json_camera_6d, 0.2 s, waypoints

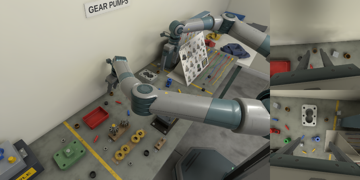R 234 -175 1075, -4 72 69, 73 -45 52, 128. L -157 -7 1040, -29 55 78, 59 -54 60, 45. Base. Camera 777, 4 -72 -69
{"right": {"position": [0.234, -0.175, 1.075], "rotation": [-0.686, -0.521, 0.509, 0.727, -0.454, 0.515], "gripper": 0.128}, "left": {"position": [-0.157, -0.007, 1.040], "rotation": [-0.753, -0.635, 0.169, 0.591, -0.542, 0.597], "gripper": 0.045}, "base": [0.000, 0.000, 0.000]}

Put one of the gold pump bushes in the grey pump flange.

{"right": {"position": [0.234, -0.175, 1.075], "rotation": [-0.686, -0.521, 0.509, 0.727, -0.454, 0.515], "gripper": 0.128}, "left": {"position": [-0.162, 0.016, 1.064], "rotation": [-0.753, -0.635, 0.169, 0.591, -0.542, 0.598], "gripper": 0.044}, "base": [0.000, 0.000, 0.000]}
